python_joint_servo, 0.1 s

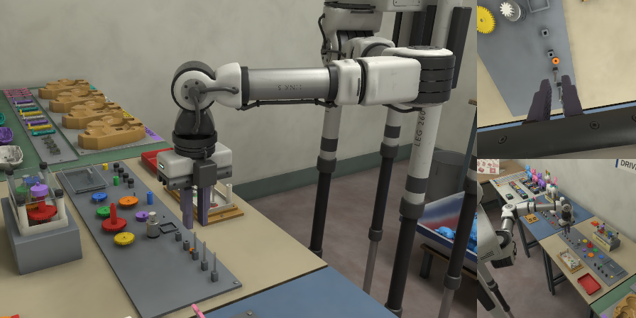R joints -70 93 92 97 87 88 62, 734 188 76, 0 0 -100, -100 0 0, 16. Torso joints 618. Base. Camera 1036 792 457, -50 -78 -38, -85 53 3
arm.servo_j([-1.213, 1.625, 1.601, 1.697, 1.518, 1.531, 1.089])
arm.gripper.move(0.016)
torso.move(0.618)
base.move(0.000, 0.000, 0.000)

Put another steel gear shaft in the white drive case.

arm.servo_j([-1.210, 1.619, 1.610, 1.686, 1.532, 1.521, 1.102])
